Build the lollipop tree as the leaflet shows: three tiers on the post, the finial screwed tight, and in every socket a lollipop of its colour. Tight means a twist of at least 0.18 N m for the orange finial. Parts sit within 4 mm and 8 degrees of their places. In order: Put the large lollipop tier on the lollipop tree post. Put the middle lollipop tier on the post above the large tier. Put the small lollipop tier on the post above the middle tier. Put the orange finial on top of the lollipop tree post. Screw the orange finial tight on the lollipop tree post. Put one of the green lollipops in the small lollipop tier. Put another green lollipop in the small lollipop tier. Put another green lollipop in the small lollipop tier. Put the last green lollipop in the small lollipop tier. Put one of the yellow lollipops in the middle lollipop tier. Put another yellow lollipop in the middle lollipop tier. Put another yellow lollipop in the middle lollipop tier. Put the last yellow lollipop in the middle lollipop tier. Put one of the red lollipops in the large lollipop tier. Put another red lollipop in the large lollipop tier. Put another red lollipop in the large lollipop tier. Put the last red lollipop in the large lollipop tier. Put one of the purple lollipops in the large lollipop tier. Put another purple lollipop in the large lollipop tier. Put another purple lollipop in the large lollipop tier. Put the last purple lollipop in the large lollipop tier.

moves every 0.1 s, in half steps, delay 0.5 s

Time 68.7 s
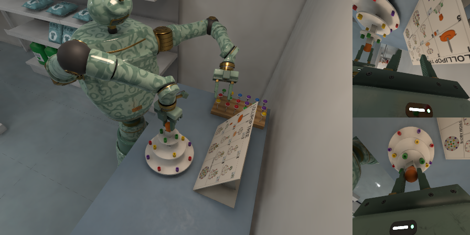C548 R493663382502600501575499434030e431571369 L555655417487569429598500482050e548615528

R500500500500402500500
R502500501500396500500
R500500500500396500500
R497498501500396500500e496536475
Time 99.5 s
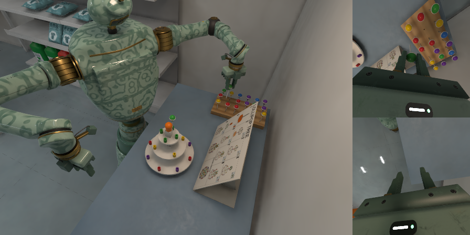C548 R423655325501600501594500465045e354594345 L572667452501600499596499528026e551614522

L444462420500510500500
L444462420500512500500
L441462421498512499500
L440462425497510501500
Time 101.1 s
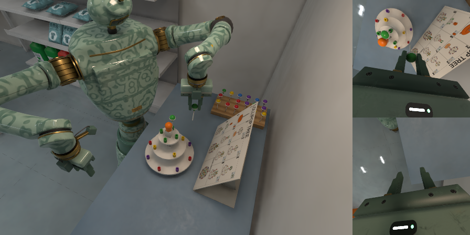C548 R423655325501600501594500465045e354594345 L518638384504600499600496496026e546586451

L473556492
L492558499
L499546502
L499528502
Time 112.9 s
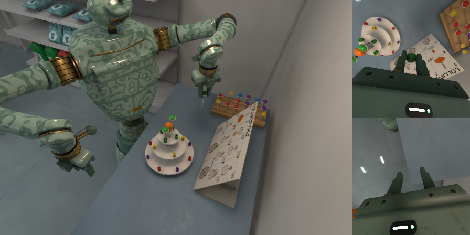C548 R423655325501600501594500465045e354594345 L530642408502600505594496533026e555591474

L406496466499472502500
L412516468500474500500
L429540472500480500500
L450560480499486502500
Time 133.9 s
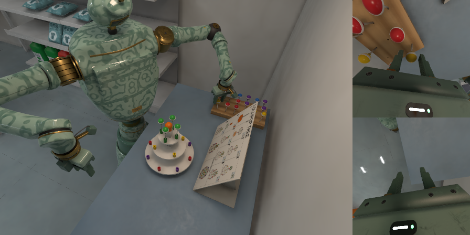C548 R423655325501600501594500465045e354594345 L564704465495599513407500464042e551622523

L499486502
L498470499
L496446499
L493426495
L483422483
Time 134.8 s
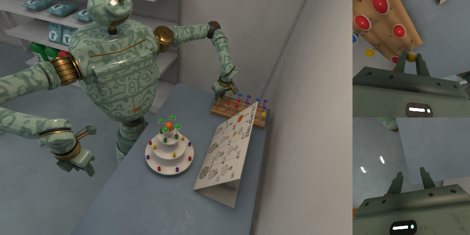C548 R423655325501600501594500465045e354594345 L564695464495599513407500463026e550620524

L476478402501500503500
L476486400
L476490400e516508395
L472494401500500500500
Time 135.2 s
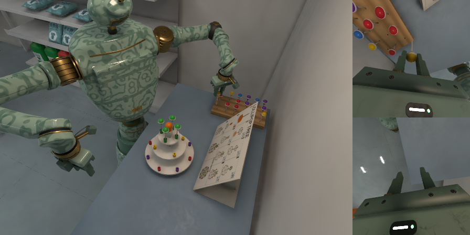C548 R423655325501600501594500465045e354594345 L559680454495599513407500463026e552620521

L470494400
L468496401499500502500
L468498401
L465498402500500500500
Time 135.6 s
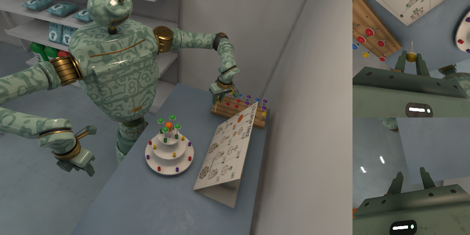C548 R423655325501600501594500465045e354594345 L554676432494599514407499463026e558625500

L462496405500500500500
L455494407499500502500
L447494411
L437492420
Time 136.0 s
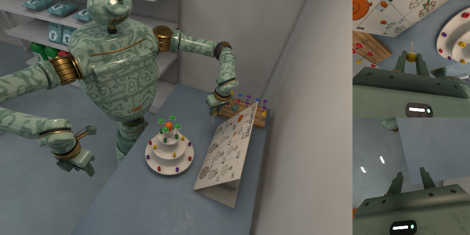C548 R423655325501600501594500465045e354594345 L547675410493599515407499463026e559626477

L428488429500500500500
L417484440
L411482451499500502500
L409482459
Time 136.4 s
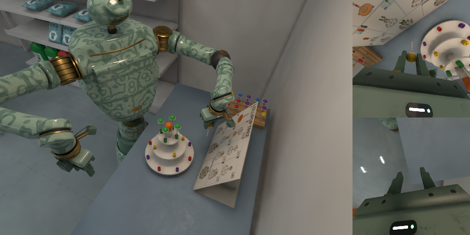C548 R423655325501600501594500465045e354594345 L538674389493598516407499463026e553625455

L410482461499502502500
L421488465
L438496471500500500500
L467510486
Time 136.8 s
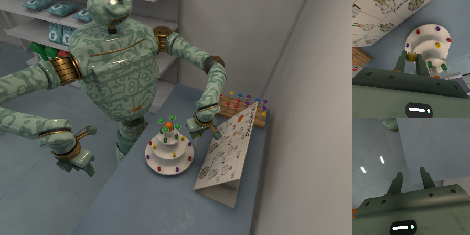C548 R423655325501600501594500465045e354594345 L521671374493598517407500463026e543623438

L489522496
L499516502
hold
hold
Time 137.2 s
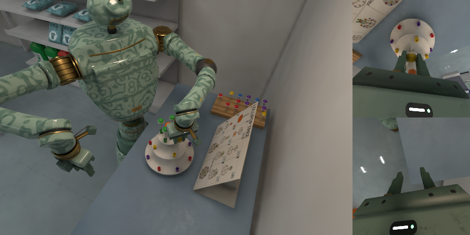C548 R423655325501600501594500465045e354594345 L503668366492598517407499464026e532620427

hold
hold
hold
L501500503
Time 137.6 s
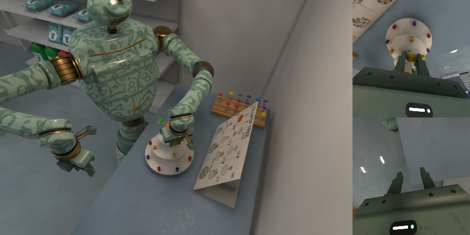C548 R424655325501600501594500465045e354594345 L501671365492598517407499464026e529622424

hold
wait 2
L499504504
L495508507
L496512505
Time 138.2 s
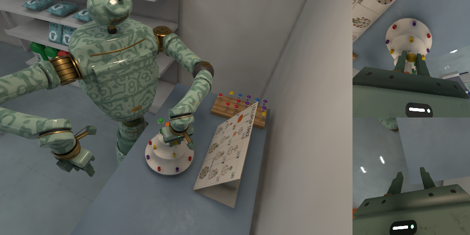C548 R423655325501600501594500465045e354594345 L501671365492598517407499464026e529622424

L499516502
L500518500
L500520500
L499518502
L499514502
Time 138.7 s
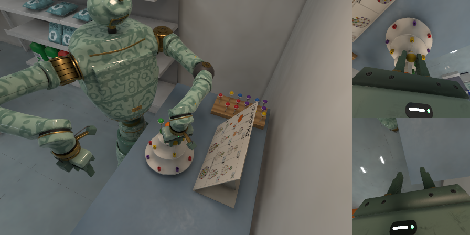C548 R423655325501600501594500465045e354594345 L500672366492598517407499464026e530623425

hold
hold
hold
hold
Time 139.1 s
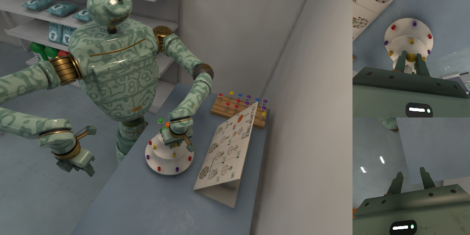C548 R423655325501600501594500465045e354594345 L500676366492598517407499464026e529625425

L500500500500500500515
hold
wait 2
L500490500
L501474498
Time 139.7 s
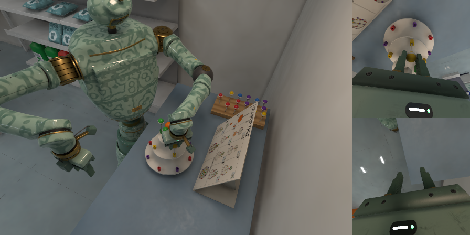C548 R423655325501600501594500465045e354594345 L500678366493598517407499464026e529627425

L510454495
L524434492
L543430498500496500500
L562440512500490500500
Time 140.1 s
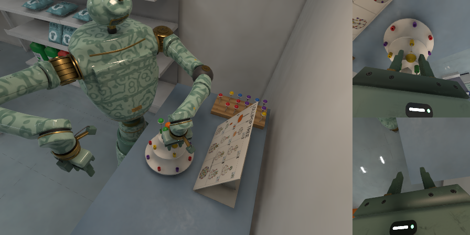C548 R423655325501600501594500465045e354594345 L500678366493598517407499464041e529627425

L575464529500482500500
L581488546501474498500
L582508557501470498500
L577522564500466500500
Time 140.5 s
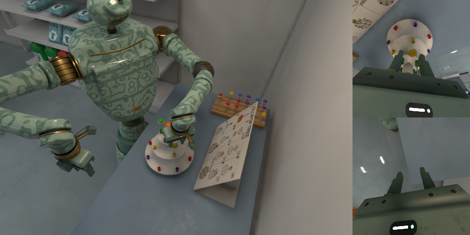C548 R423655325501600501594500465045e354594345 L503669364492598517407499464041e530620424

L571530568500464500500
L568532571500464500500
L563530574500464500500
L558526576501464498500
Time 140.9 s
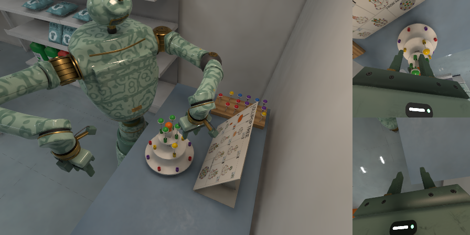C548 R423655325501600501594499465045e354594345 L518661370491598515412499452041e539615433

L554522579503464499500
L552520580502464501500
L550518580500464500500
L547514581501464498500
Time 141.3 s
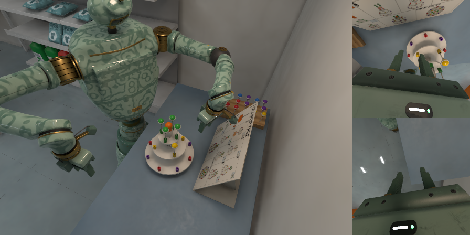C548 R423655325501600501594499465045e354594345 L535667385487599512428499430041e551618450

L549514582501464498500
L550514580500464500500
L551514576502464501500
L555514571502464501500
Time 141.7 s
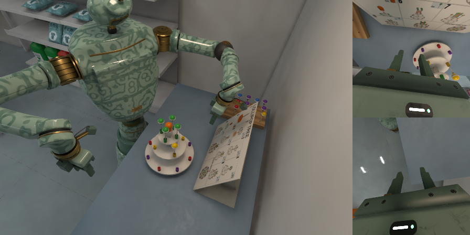C548 R423655325501600501594499465045e354594345 L547672402485599508451499413041e558621471

L560514564501464498500
L564516559501464498500
L572516549500464500500
L578518539500464500500
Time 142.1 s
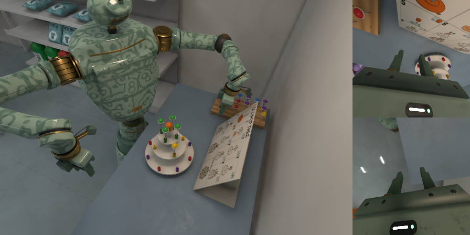C548 R423655325501600501594499465045e354594345 L558676420484599503477499403041e560621491

L586518527501464498500
L594518517501464498500
L598520512501464498500
L597522509501464498500
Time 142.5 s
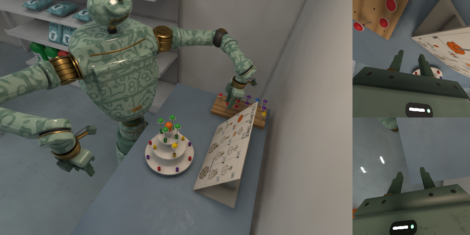C548 R423655325501600501594499465045e354594345 L571679434485599499504499400041e558621504

L593522508501466498500
L585524507501470498500
L560526505501478498500
L528528499499488497500
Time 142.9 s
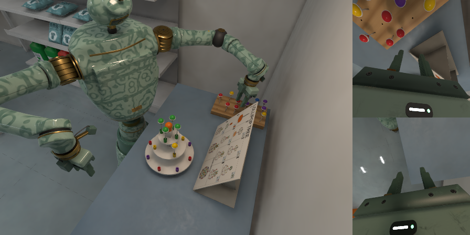C548 R423655325501600501594499465045e354594345 L590683441485599495532500405041e557622504

L508522496
L501510498
L499502497501500498500
L498500499
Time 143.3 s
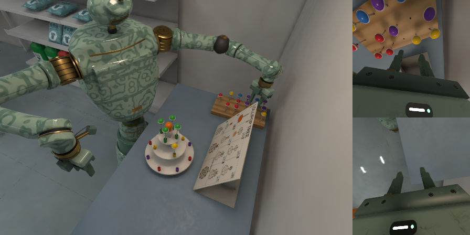C548 R423655325501600501594499465045e354594345 L610688444487599492555501416041e559626491

hold
hold
L500498500
L500500500
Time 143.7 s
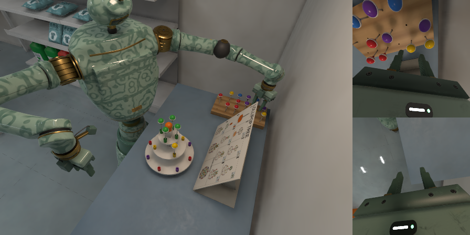C548 R423655325501600501594500465045e354594345 L614693444488599491559500419041e559628487

L501508503
L502518505
L501532504
L497542501
L496536499
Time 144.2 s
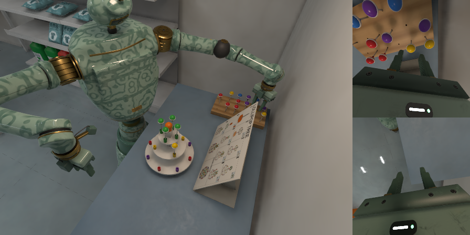C548 R423655325501600501594500465045e354594345 L614693444489599491559500419041e559628487

L496524499
L498512499
hold
hold
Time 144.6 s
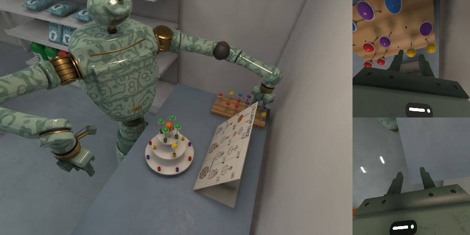C548 R423655325501600501594500465045e354594345 L614698444488599491559500419041e559630485

L500498500500500500482
hold
hold
hold
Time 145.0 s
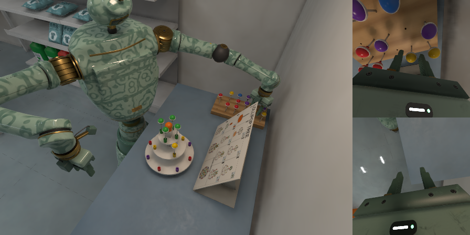C548 R423655325501600501594500465045e354594345 L613703444489599492559500419041e558632484

L499496502
L499484502
L498468499e505478515
L494442498
L489422496
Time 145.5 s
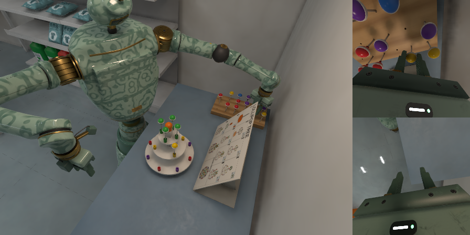C548 R423655325501600501594500465045e354594345 L613703444489599492559500419026e558632484

L469420487
L449426475502502501500
L434430472502504501500
L422432470
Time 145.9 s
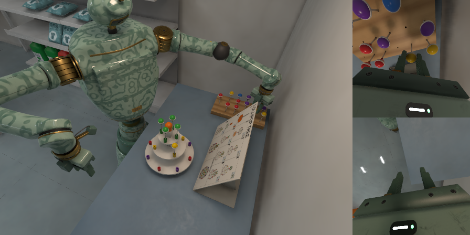C548 R423655325501600501594500465045e354594345 L613698444489599492559500419026e559630486

L415438471501504503500
L410444472502506501500
L406452471502506501500
L403458467501506503500
